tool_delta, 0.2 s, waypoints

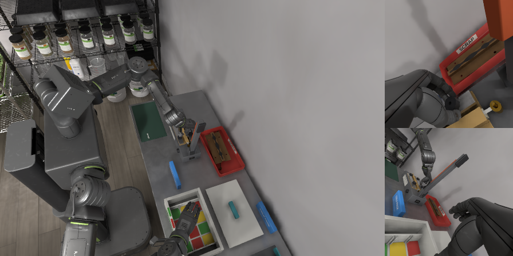R 41 937 267, 17 89 42, 34 -45 83, 81, tips 13 -11 103, 18 89 104, 3 89 105, -11 90 102, -24 88 86. L 62 1043 732, 1 100 0, -90 0 -43, 19, tips 13 -23 104, 20 -55 106, 5 -55 106, -8 -34 55, -18 -33 50. Base. Camera 1978, 5 80 59, 100 -7 0

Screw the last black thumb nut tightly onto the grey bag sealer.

R500500500t500500500i500500500m500500500r500500500l500500500 L500500501500500500483t502479493i498513496m500513495r500500497l500500498
